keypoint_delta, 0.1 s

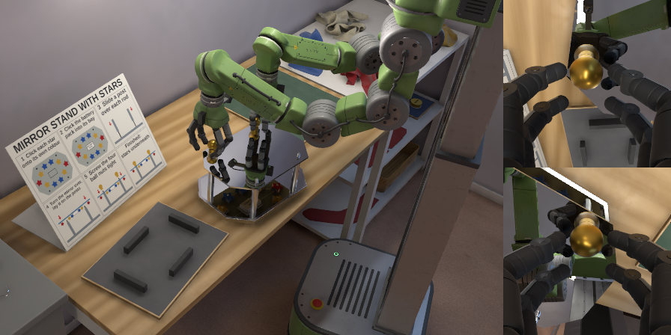R 113 1023 1446, 0 100 0, 23 0 97, 38, tips 19 -27 146, 18 27 146, -18 27 146, -18 -26 147. L -32 1023 1313, -1 100 0, 82 1 -57, 38, tips 19 27 147, 18 -27 147, -18 -27 147, -18 27 147. Base. Camera 1172, 5 64 77, 100 -8 0

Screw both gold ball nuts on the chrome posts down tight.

R500500509527501496470501504t500499500i500500500m500500500r500500500 L507500498513500520486500476i500500499m500501500r500500501 B500500500
